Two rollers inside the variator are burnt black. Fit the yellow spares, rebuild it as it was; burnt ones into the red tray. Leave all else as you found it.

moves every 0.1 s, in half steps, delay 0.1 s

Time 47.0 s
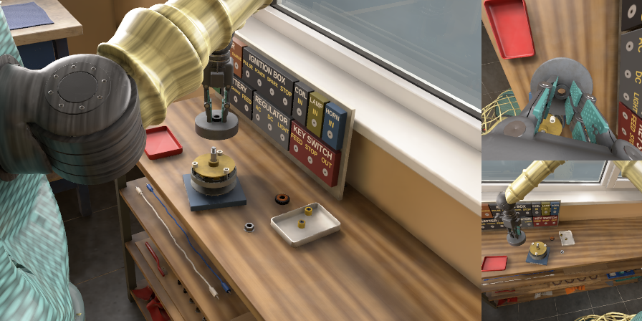C534 R488693592500600499600500505025e526558511

R500588508e486560526
R502570502e490548518
R500544500e493534513
R498524498
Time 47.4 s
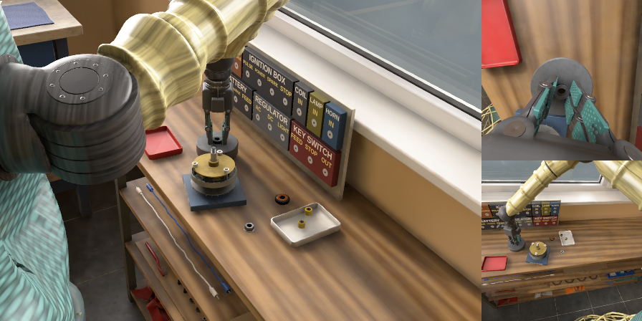C534 R488711595500600499600500505026e524569516

R498510498
hold
hold
R500498500
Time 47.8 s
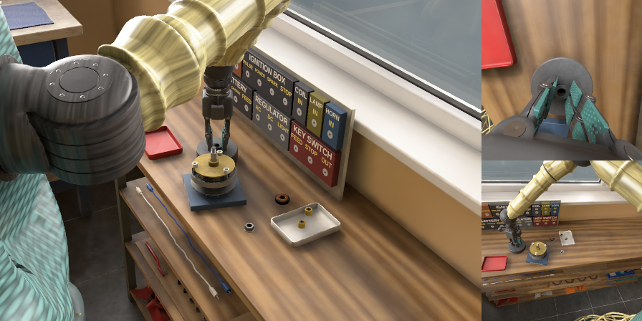C534 R488713594500600500600500505026e523570516

hold
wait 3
R500496500500500500513
hold
R498494500
